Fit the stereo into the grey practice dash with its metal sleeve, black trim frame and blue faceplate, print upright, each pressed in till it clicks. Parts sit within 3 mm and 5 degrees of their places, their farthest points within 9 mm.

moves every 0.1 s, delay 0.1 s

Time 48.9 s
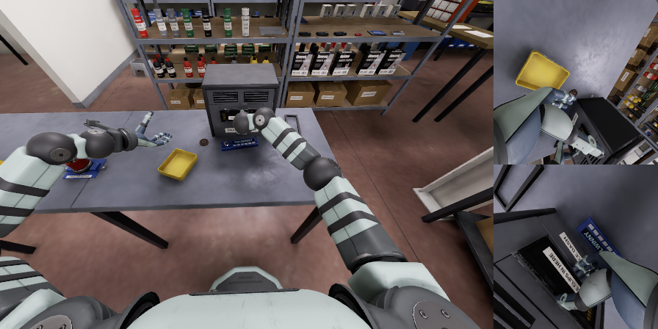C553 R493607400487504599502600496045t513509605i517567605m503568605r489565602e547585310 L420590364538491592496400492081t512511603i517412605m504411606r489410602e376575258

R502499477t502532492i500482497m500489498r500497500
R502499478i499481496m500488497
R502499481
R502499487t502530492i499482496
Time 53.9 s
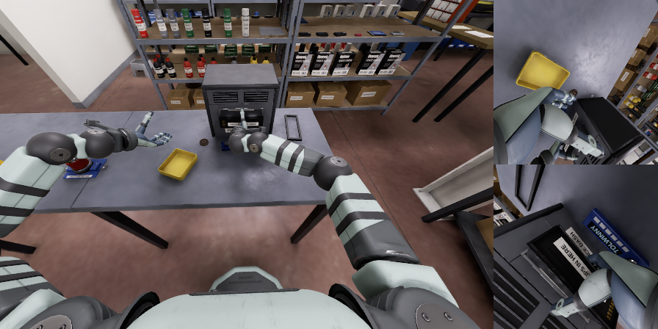C553 R493605398497471596500596529072t513501605i518589604m503582606r489585603e553584311 L420589364538491592497400492081t512511603i517412605m504411606r489410602e376575258

Rt502535493i500499500m500501500r498488501
Rt504536487i501496501m501495499r501498498
Rt504535485i501484503m501485499r502491500
Rt504533482i503484503
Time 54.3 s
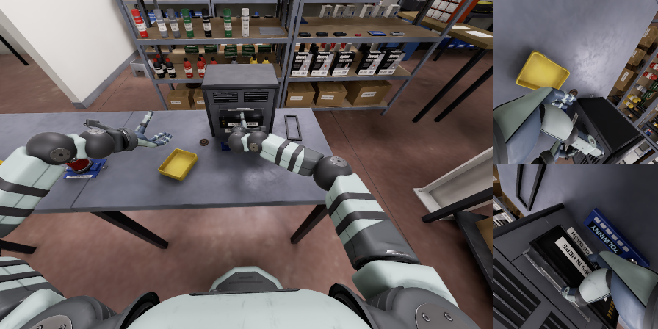C553 R493604398498471596500596529049t513524604i518587605m503584605r488584603e553584311 L420589364538491592497400492081t512511603i517412605m504411606r489410602e376575258

Rt503533482i504484502r500489501
R501501498t502534482i505483502m500484500r500490501
Rt501534482m500485500
Rt500534482i503483502
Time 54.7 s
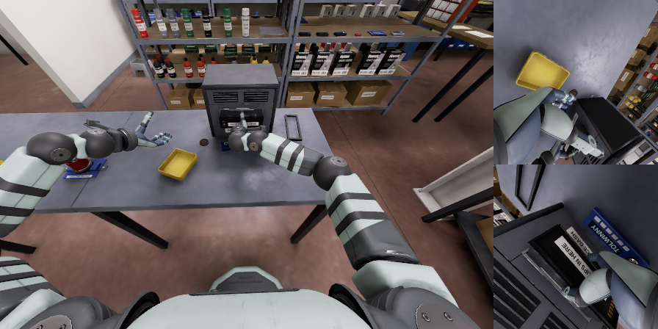C553 R493604399497472596500596528047t513524603i522583605m503583606r489583603e553584310 L420589364538491592497400492081t512511603i517412605m504411606r489410602e376575258

hold
Re499507499
Re499512498
Re499514497
R501500497e499515496
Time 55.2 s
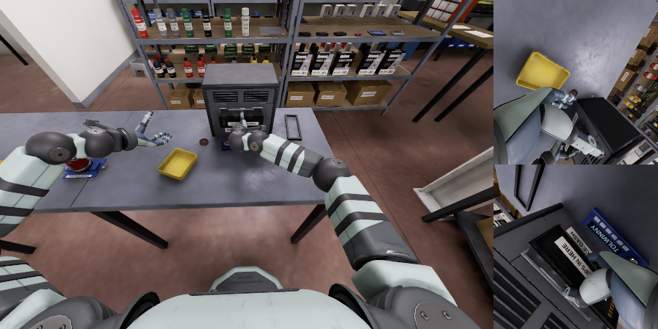C553 R493604399498472596499596528047t512523603i524583605m503583606r489583603e553587310 L420589364538491592497400492081t512511603i517412605m504411606r489410602e376575258

R501499497501500499500e499510497
R501498496500500500500
R501498490
R502498484501500499500
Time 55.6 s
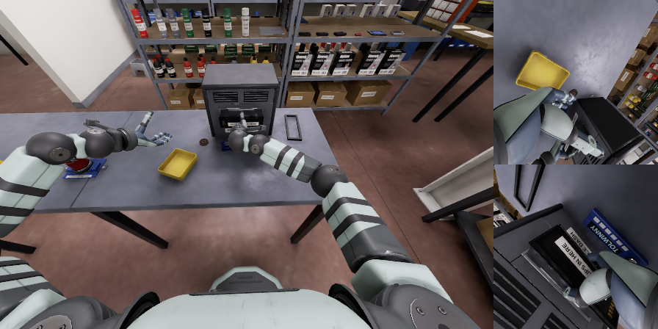C553 R493604398498473596499596527047t512524603i524583605m503583606r489583603e553591309 L420589364538491592497400492081t512511603i517412605m504411606r489410602e376575258

R502498477
R502497471
R502497464
R503497461
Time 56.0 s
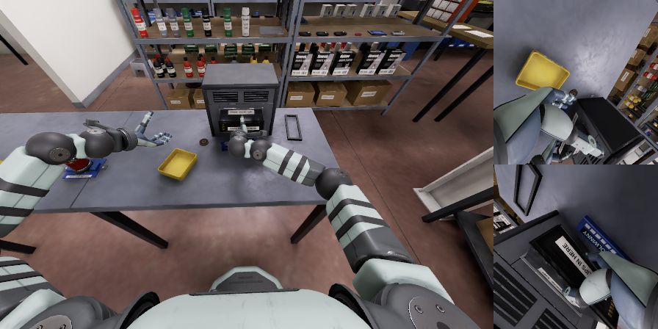C553 R493604389498473596500596527047t512524603i524583605m503583606r489583603e558594307 L420589364538491592497400492081t512511603i517412605m504411606r489410602e376575258

R502496460
R502496461
R502496463t505533483
R502496468t505532483
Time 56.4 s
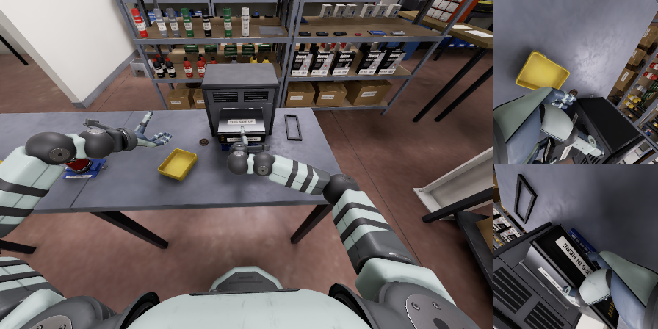C553 R494604373497473596500596527047t511524603i524584605m503584606r489584603e563598305 L420589364538491592497400492081t512511603i517412605m504411606r489410602e376575258

R501493482t507531484m500482500r500486502
R501492494
Rt504531484
R500494500502500501500m499482500
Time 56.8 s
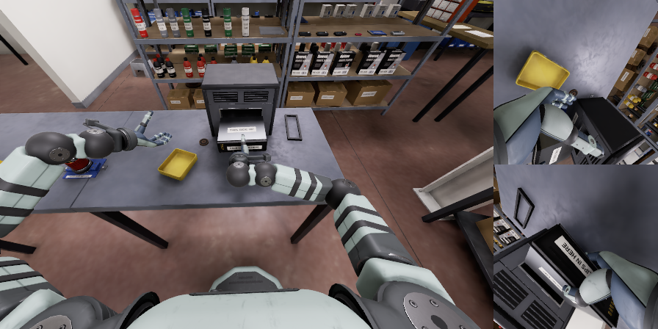C553 R495604364497475597501597525047t513525603i525585605m504585605r489585603e564601304 L420589364538491592497400492081t512511603i517412605m504411606r489410602e376575258

hold
hold
hold
hold
R501495498
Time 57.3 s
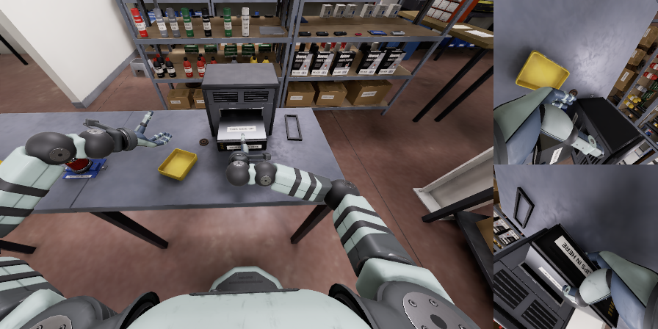C553 R494604364497475597500597525047t513525603i525585605m504585605r489585603e564602303 L420589364538491592497400492081t512511603i517412605m504411606r489410602e376575258

R501494498
hold
hold
hold
R503495493502496502500
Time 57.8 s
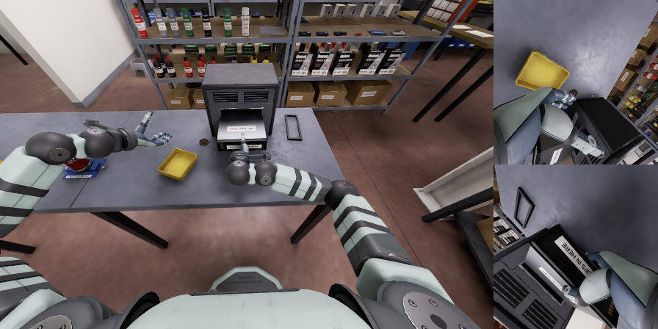C553 R494604364497475597500597525047t513525603i525585605m504585605r489585603e564602303 L420589364538491592497400492081t512511603i517412605m504411606r489410602e376575258

R507495488502492503500
R522495486503489502500
R537495488504489501500
R548494492506490502500e563478481
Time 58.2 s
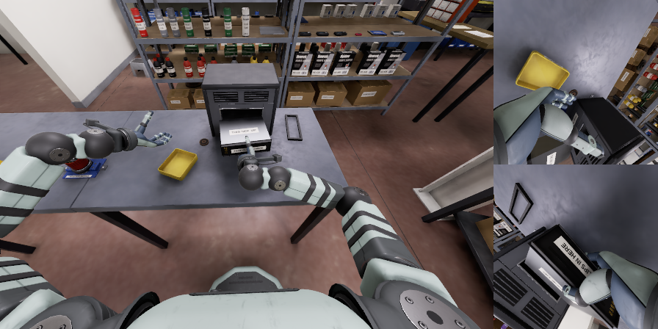C553 R500604360486475596495597525047t513525603i525585605m503585605r489585603e573605300 L420589364538491592496400492081t512511603i517412605m504411606r489410602e376575258

R552492496507491502500e567460481
R552488502506492501500
R552487505505493501500
R551485506505493502500
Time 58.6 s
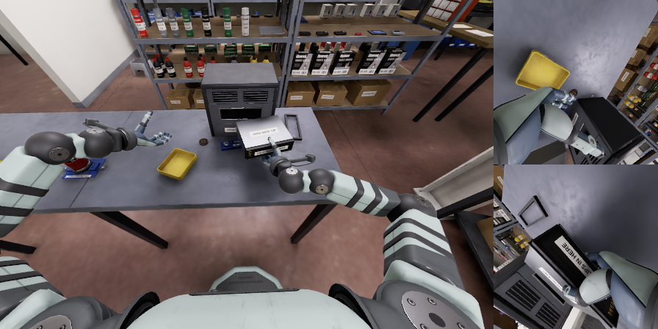C553 R521603359474471592490596528047t513525603i525585605m504585605r489585603e598595289 L419589364538491592497400492081t512511603i517412605m504411606r489410602e375575258

R551485505504492501500
R551483505503492501500
R550484503502493501500
R549484502502493501500
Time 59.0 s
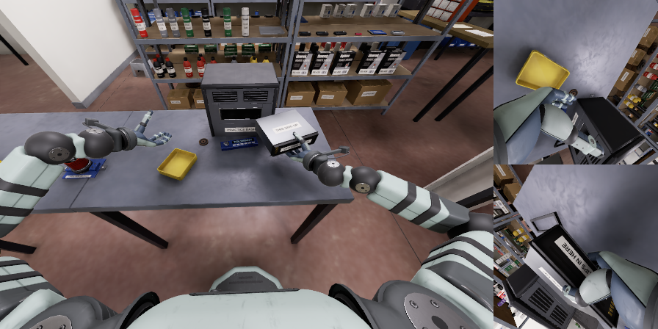C553 R542599362464470588486595527047t513525603i525585605m504585605r489585603e615583272 L419589364538491592497400492081t512511603i517412605m504411606r489410602e375575258

R546485501501493500500
R541486500501494500500
R534487500502495500500
R526489499502496501500
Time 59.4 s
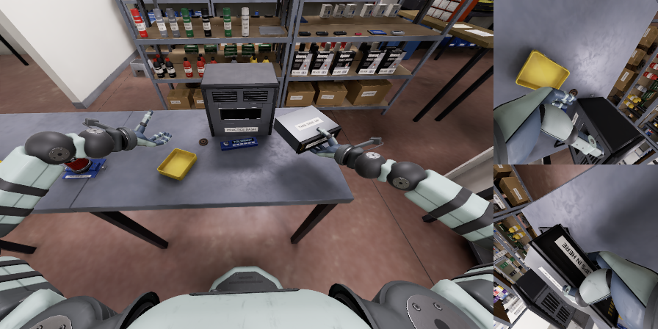C553 R562595362455472585485596524047t513525603i525585605m504585605r489585603e622575258 L419589364538491592497400492081t512511603i517412605m504411606r489410602e375575258

R519490499
R510493499503499501500
R502494499
hold
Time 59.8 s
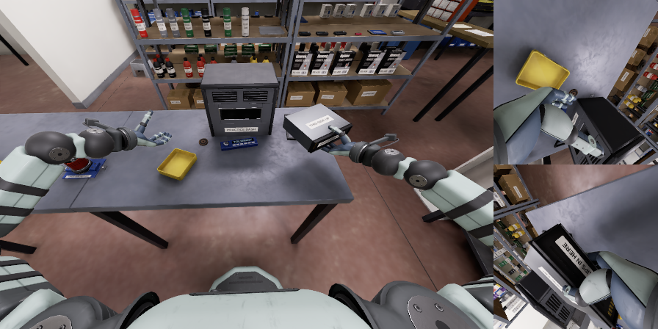C553 R569593362453472583484596523047t513525603i525585605m504585605r489585603e623573253 L419589364538491592497400492081t512511603i517412605m504411606r489410602e375575258

hold
hold
hold
R497495499503500502500
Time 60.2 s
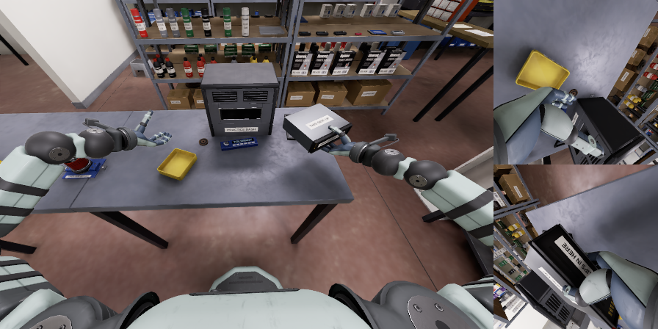C553 R569593362453472583484596523047t513525603i525585605m504585605r489585603e623573253 L419589364538491592497400492081t512511603i517412605m504411606r489410602e375575258

R496495500
hold
hold
R499494499502500502500
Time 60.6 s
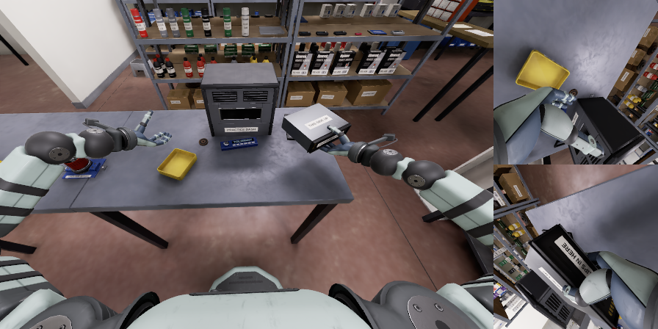C553 R568593363453471583484596524047t513525603i525585605m504585605r489585603e623573254 L419589364538491592497400492081t512511603i517412605m504411606r489410602e375575258

hold
R499495498 B503507493
B511519480
B519531466
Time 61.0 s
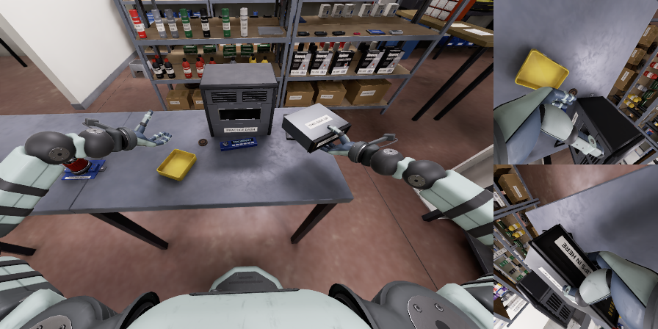C553 R568593363453471583483596524047t513525603i525585605m504585605r489585603e622573255 L419588364538491592497400492081t512511603i517412605m504411606r489410602e374575257

B523538459
B521536461
B515526472
R504494496 B507512487
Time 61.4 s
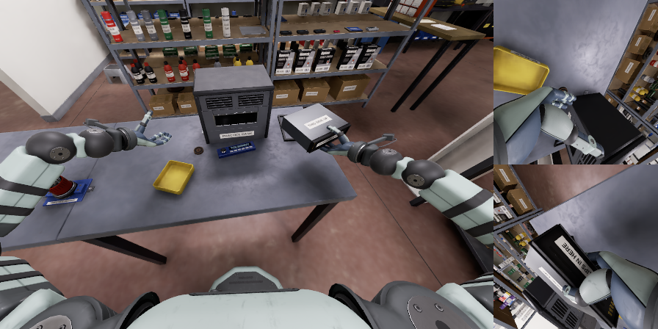C553 R569593362453472583484596523047t513525603i525585605m504585605r489585603e626573253 L420590364538491592496400492081t512511603i517412605m504411606r489410602e378575255

hold
hold
hold
hold
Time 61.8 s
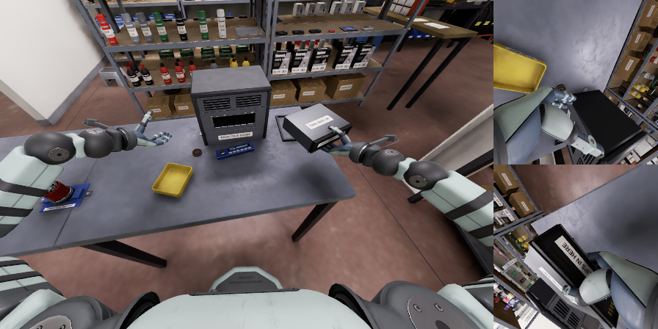C553 R568593362453471584483596524047t513525603i525585605m504585605r489585603e622573254 L419588364538491592497400491081t512511603i517412605m504411606r489410602e374575258

hold
hold
hold
hold
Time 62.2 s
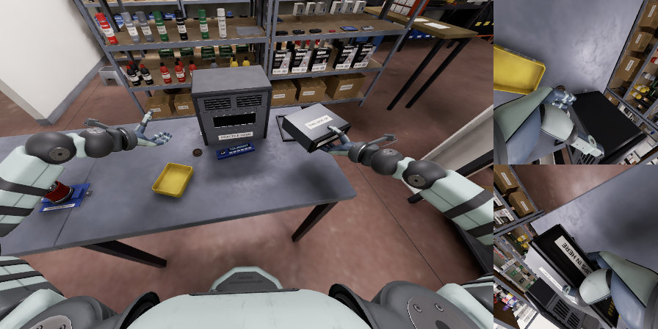C553 R568593363453472583484596523047t513525603i525585605m504585605r489585603e624573253 L419589364538491592497400492081t512511603i517412605m504411606r489410602e376575258

hold
R499496499 L505503498503503507500
L512508498506507514500
R498496499 L519511498509510520500
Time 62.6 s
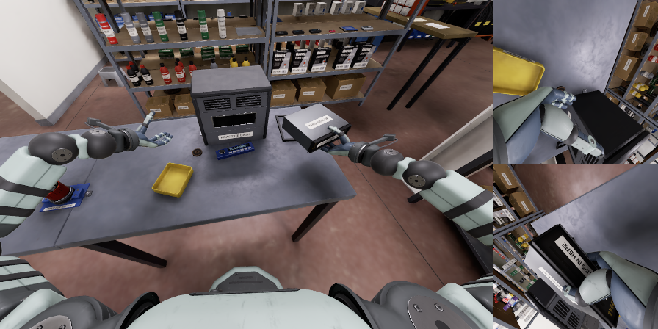C553 R568593363453472583484596523047t513525603i525585605m504585605r489585603e623573253 L421590364541491591503401489081t512511603i517412605m504411606r489410602e375575258

L523512497511512524500
L525514497512513527500
L526515497513513528500
L527515497513513529500
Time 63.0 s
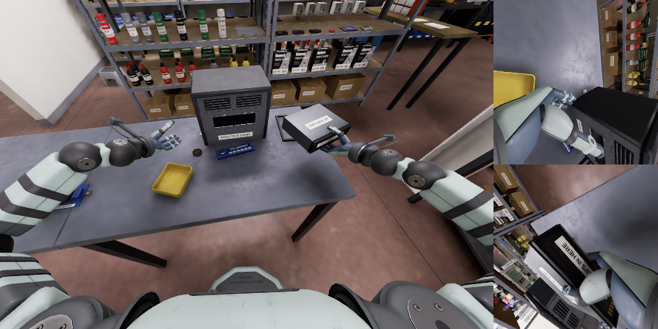C553 R568593363453472583484596523047t513525603i525585605m504585605r489585603e623573253 L432596364559497580535411470081t512511603i517412605m504411606r489410602e376577261

L529514497512514529500e508512514
L529513498511513529500
L529514498511513529500
L531513498512513530500
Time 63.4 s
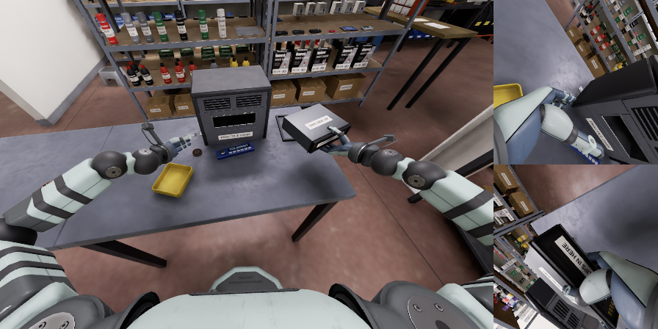C553 R568593362453472583484596523047t513525603i525585605m504585605r489585603e623573253 L445603363572513568560440448081t512511603i517412605m504411606r489410602e379581266

L531513497511512530500
L532512497510511530500
L533511498509511530500e519509523
L535511498508510531500
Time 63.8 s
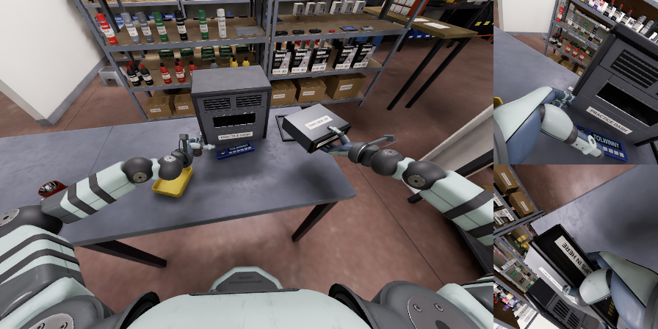C553 R568593362453472583484596523047t513525603i525585605m504585605r489585603e623573253 L459610363572537558568479430081t512511603i517412605m504411606r489410602e385584274

L535511498507510532500
L536510498506509533500
L535509499504508532500
L535507499502507532500e545502533
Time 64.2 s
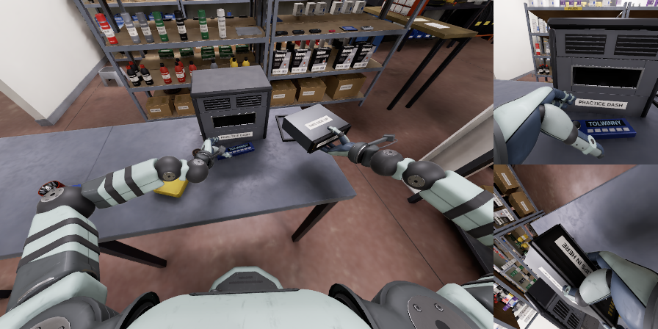C553 R568593362453472583484596523047t513525603i525585605m504585605r489585603e623573253 L475616363555564554558517420081t512511603i517412605m504411606r489410602e396585286

L533506500501507533500e550507530
L530506501500507533500e553510524
L525505502498507532500e552507520
L515503504497506528500
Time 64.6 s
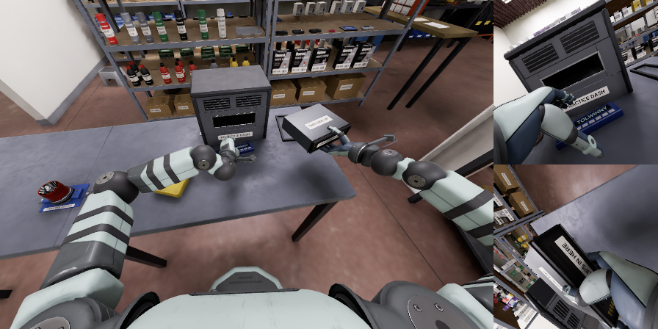C553 R568593362453472583483596523047t513525603i525585605m504585605r489585603e623573253 L487620364524583550535540415081t512511603i517412605m504411606r489410602e416587299

L508502505497505524500
L502501505497503519500
L499500503497502515500
L498499501499501508500
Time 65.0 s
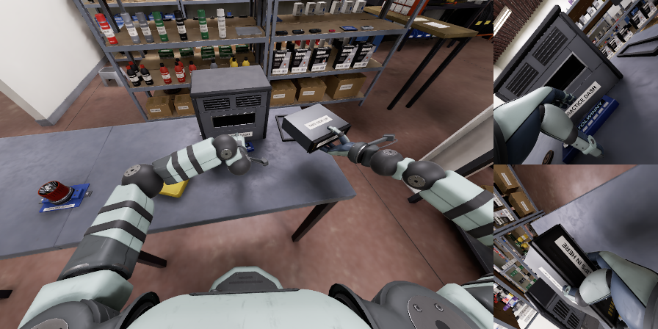C553 R568593362453472583483596523047t513525603i525585605m504585605r489585603e623573253 L490622367498590544515544411081t512511603i517412605m504411606r489410602e431586304

hold
L499498497500500500500
L499498497
hold
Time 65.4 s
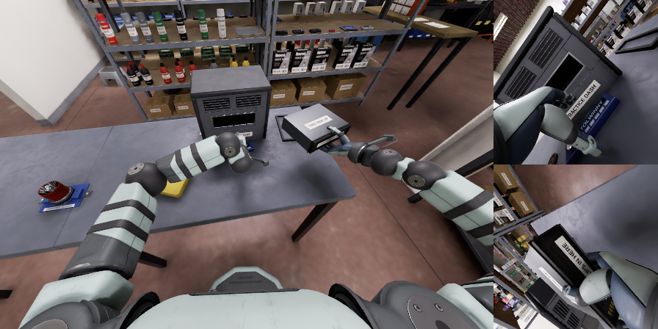C553 R568593362453472583484596523047t513525603i525585605m504585605r489585603e623573253 L490622368494590543512544411081t512511603i517412605m504411606r489410602e434585304

hold
Lt515490502i501495498m499497499
Lt539469498i502486493m500487497r500494498
Lt549444484i504474484m500478493r498483492
Lt532428467i504473480m500471486r497478488
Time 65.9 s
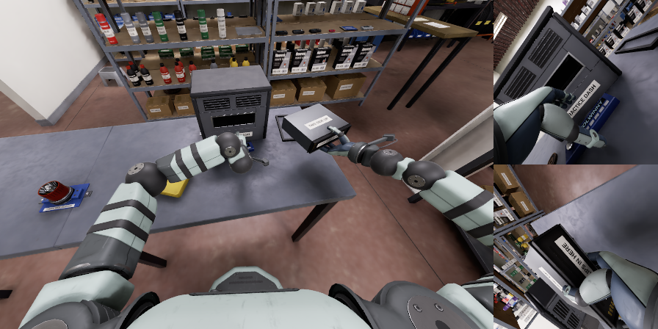C553 R568593362453472583483596523047t513525603i525585605m504585605r489585603e623573253 L490622368494590543512544411081t530501605i518408603m503406605r489409602e434585304

Lt498431462i503478481m500475485r497478484
Li502490490r498487490
Li501496495m500493493r499492493
Lt490493496i500499498m500497497r499496496
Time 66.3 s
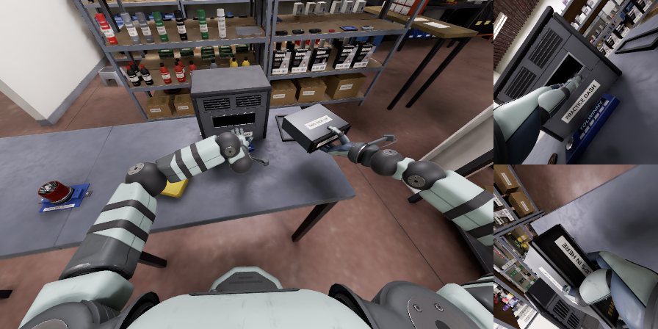C553 R568593362453472583483596523047t513525603i525585605m504585605r489585603e623573253 L490622368494590543512544411031t557420566i522381583m503374589r486383586e434585304

L498499499m500498498
L496499509t497498499i500499499
L492498521r500499499
L490498532
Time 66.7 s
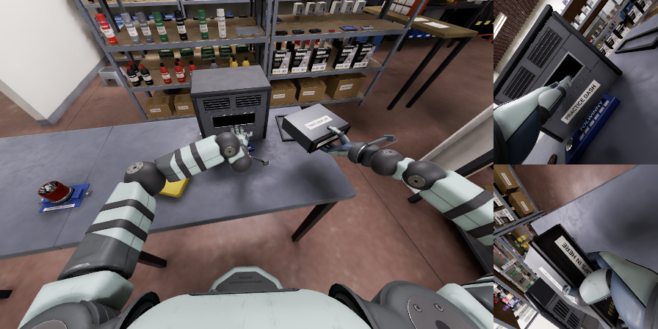C553 R568593362453472583483596523047t513525603i525585605m504585605r489585603e623573253 L489622370494590543512544411025t547413562i522380581m503371586r485379582e433583304

L490498541
L490497545501500500500
L490497545
L491497541e522498502
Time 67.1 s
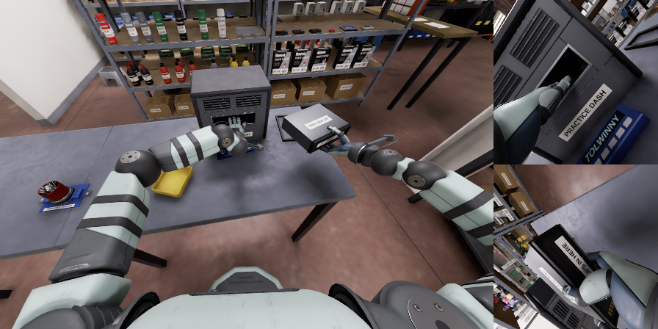C553 R568593362453472583484596523047t513525603i525585605m504585605r489585603e623573253 L485622387494590543512543411025t547413562i522379581m503371586r485378582e434574306

L493497534e524503502
L494499526
L495499519
L496498509
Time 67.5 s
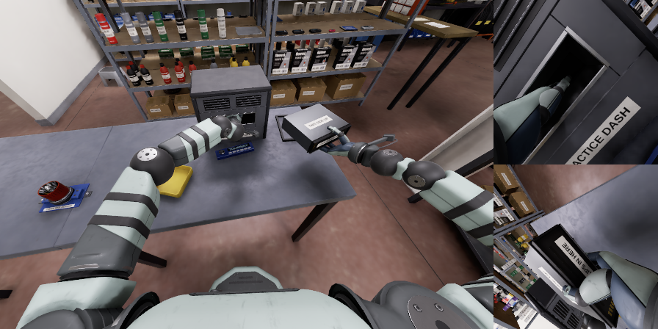C553 R568593362453472583484596523047t513525603i525585605m504585605r489585603e623573253 L482622403494590543512544411025t547413562i522379581m503371586r485378582e443574306

L498498501
hold
hold
hold
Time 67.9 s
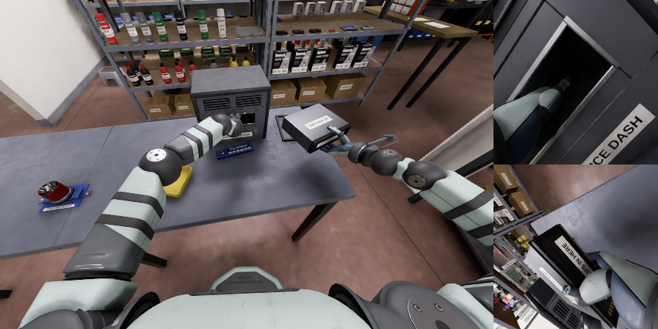C553 R568593362453472583484596523047t513525603i525585605m504585605r489585603e623573253 L482622407494590543512544411025t547413562i522379581m503371586r485378582e446574306

hold
L498498496
L497498495
hold
hold
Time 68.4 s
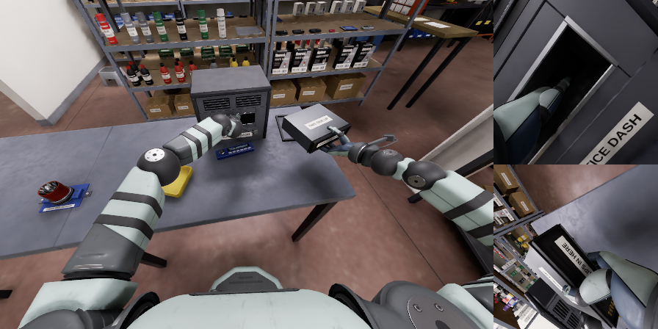C553 R568593362453472583484596523047t513525603i525585605m504585605r489585603e623573253 L481622406494590543512544411025t547413562i522379581m503371586r485378582e445574306

hold
Lt506503500i500502502m500502502r500502502
Lt507507503i498507508m500510510r502512511
L498498497t507508504i498505505m500513512r503512511
Lt511510503i497512510m499514511r502513510
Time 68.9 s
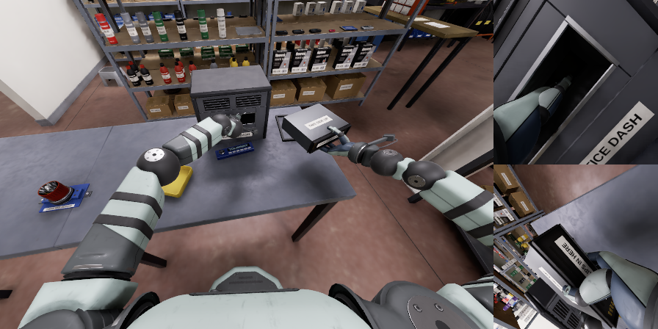C553 R568593362453472583483596523047t513525603i525585605m504585605r489585603e623573253 L481622406494590543512544411025t551415563i522382584m503374589r486382586e445574306

Lt515513501i498513510m499515510r501514509
Lt516514500i499513509m499515509r500515508
Lt515516501i499514508m499516508r500515507
Lt513521505i499514508m499516507r500515506
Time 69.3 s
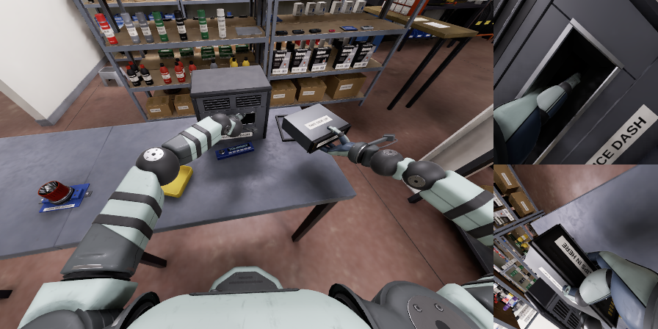C553 R568593362453472583483596523047t513525603i525585605m504585605r489585603e623573253 L481620407494589544512545411025t565429566i519395596m503388601r488396596e445573306

Lt508524509i499514507m499516507r500515506
Lt504525511i499515507m499516506r501515506
Lt502527511m499516506r501515505
Lt503531511i499515506r501515505
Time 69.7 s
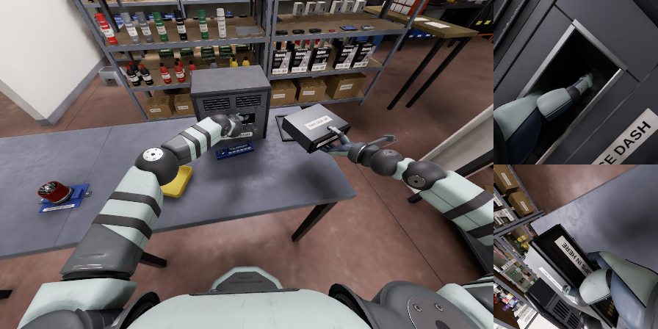C553 R568593362453472583484596523047t513525603i525585605m504585605r489585603e623573253 L481620407494588547513547413038t576447570i519399599m502393603r487400598e444574306

Lt504534511i499515506
L499506488t504537510
L499506484t505539509
L500506481
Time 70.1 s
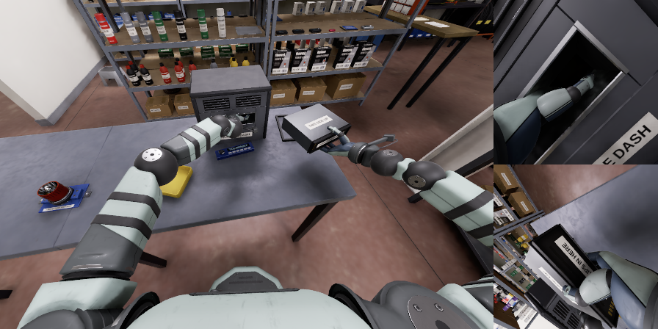C553 R568594362453472584483596523047t513525603i525585605m504585605r489585603e623573252 L481620407496588548515548413039t576448571i519400599m502394603r487400599e444574305

L500506477
L501506475
L499506481
L498507489
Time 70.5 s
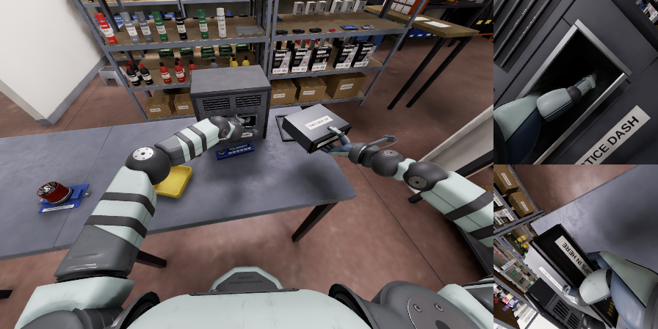C553 R568593362453471583484596524047t513525603i525585605m504585605r489585603e623573252 L483620402497588548514548413043t579453570i519402600m502394603r488401599e439573306

L498507491
L498507489
L498507487
L498507487
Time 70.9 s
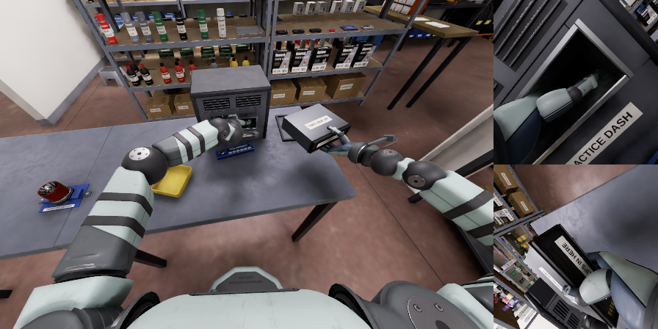C553 R568594362453472583483596523047t513525603i525585605m504585605r489585603e623573253 L483620400498588548515548413045t581456569i520402600m502394603r489401599e437573306

L498507488
L498507489
L498507490
L498507491
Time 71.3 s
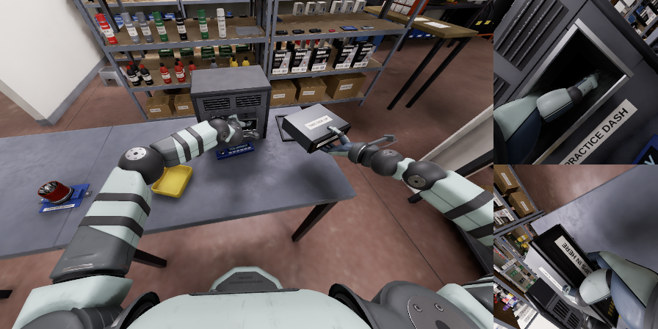C553 R568593362453472583484596523047t513525603i525585605m504585605r489585603e623573253 L483619398498588548515548413045t581456569i520402600m502394603r489401599e436573306

hold
hold
hold
Lt498490500i502481485m502479484r496478484
Lt481466494i504474477m503477482r496476482
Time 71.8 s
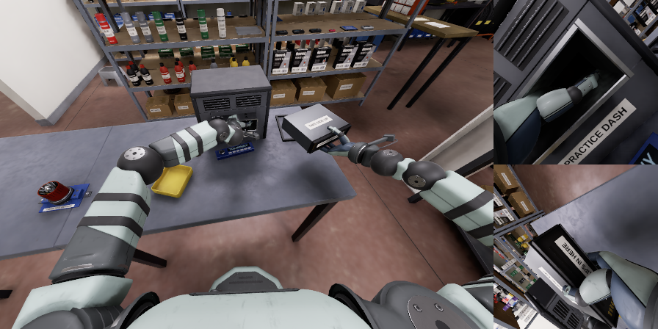C553 R568593362453472583483596523047t513525603i525585605m504585605r489585603e623573253 L483619397498588548514547413045t581456569i519402600m502394603r489401599e436573306

Lt457456492i504476477m503478481r496478481
Lt461466494i501494493m501491490r499493492
Lt480486497i500499499m500498498r500499499
Lm499501502r501501502
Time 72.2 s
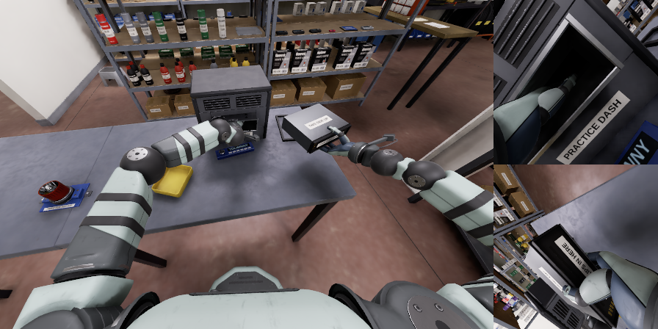C553 R568593362453472583483596523047t513525603i525585605m504585605r489585603e623573253 L483622396494590544512544411029t550415564i523377579m505370584r484377580e437573306

Li500499498
hold
Lt501500500i500501501m500499499
L499499496500502500500i500501501
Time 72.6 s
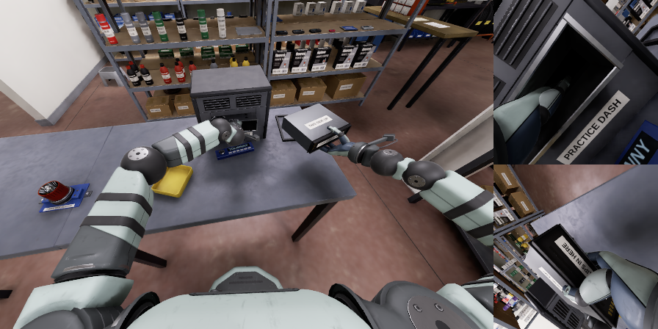C553 R568593362453472583483596523047t513525603i525585605m504585605r489585603e623573253 L483622396494590544512544411025t546412563i523379580m504371585r485378582e437573306

L499500494500504500500
L498500494501504500500t501500500
L499499496
L499498497500500500500
